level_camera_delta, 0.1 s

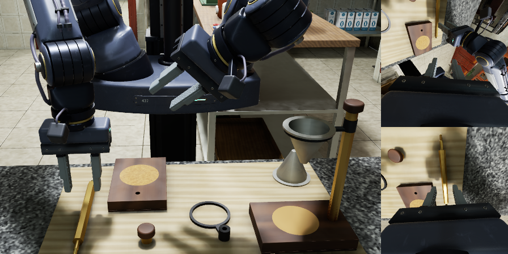R -191 413 623, 0 100 0, -100 0 -8, 40. L -37 246 634, -69 64 33, -71 -70 -13, 36. Base. Camera 1271, 0 43 90, 100 -1 0

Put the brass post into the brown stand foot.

R500529500500500500500 L500500500 B500500500
